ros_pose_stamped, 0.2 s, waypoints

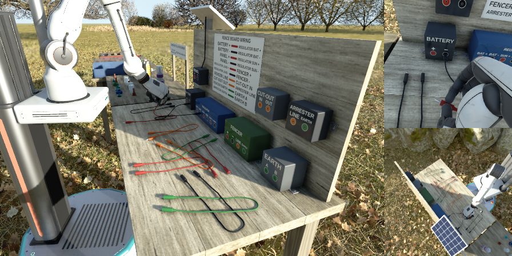R 420 311 60, -10 41 -90, 99 -2 -12, 0, tips 26 52 155, 26 78 157, 9 64 89, -15 61 79, -31 60 72. Base. Camera 522 -1000 495, 7 91 -42, 100 -7 0
pose: {position: {x: 0.4201, y: 0.3106, z: 0.0597}, orientation: {x: -0.705, y: -0.675, z: -0.108, w: 0.190}}
gripper: {position: 0.0000}
thumb: {thumb_x: 0.0258, thumb_y: 0.0525, thumb_z: 0.1550}
index: {index_x: 0.0259, index_y: 0.0779, index_z: 0.1573}
middle: {middle_x: 0.0090, middle_y: 0.0637, middle_z: 0.0886}
ring: {ring_x: -0.0146, ring_y: 0.0612, ring_z: 0.0795}
little: {little_x: -0.0314, little_y: 0.0598, little_z: 0.0722}
base: {forward: 0.0000, left: 0.0000, turn_left: 0.000}

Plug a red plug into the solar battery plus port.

pose: {position: {x: 0.4299, y: 0.3203, z: 0.0568}, orientation: {x: -0.744, y: -0.633, z: -0.125, w: 0.176}}
gripper: {position: 0.0005}
thumb: {thumb_x: 0.0293, thumb_y: 0.0749, thumb_z: 0.1421}
index: {index_x: 0.0304, index_y: 0.0579, index_z: 0.1443}
middle: {middle_x: 0.0090, middle_y: 0.0637, middle_z: 0.0888}
ring: {ring_x: -0.0150, ring_y: 0.0615, ring_z: 0.0787}
little: {little_x: -0.0308, little_y: 0.0596, little_z: 0.0716}
base: {forward: -0.0001, left: 0.0000, turn_left: 0.000}
